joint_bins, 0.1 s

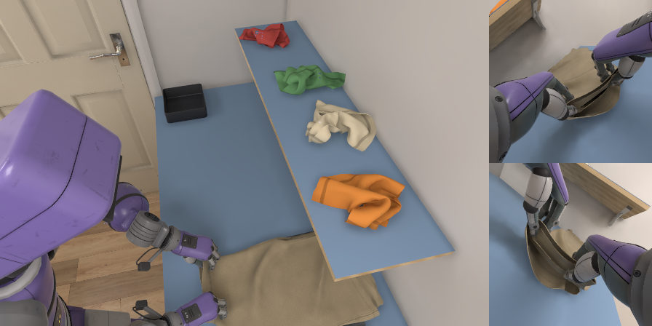R joints 18 27 -58 125 -39 -59 57, 345 10 809, 39 12 -91, 87 26 41, 0, tips 15 40 125, 22 53 127, 5 51 127, -13 47 122. L joints 15 47 -39 140 -5 -65 48, 339 122 834, 16 -5 -99, -95 25 -17, 0, tips 18 -43 124, 23 -57 125, 4 -55 125, -12 -51 122. Torso joints 452. Base. Camera 384 -259 1700, 13 64 -76, 97 -23 -3

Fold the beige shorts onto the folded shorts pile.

130 126 129 132 134 121 123 0 128 128 128 128 128 128 128 128 128 128 128 128 127 128 129 129 126 128 129 0 128 128 128 128 128 128 128 128 128 128 128 128 128 128 128 128
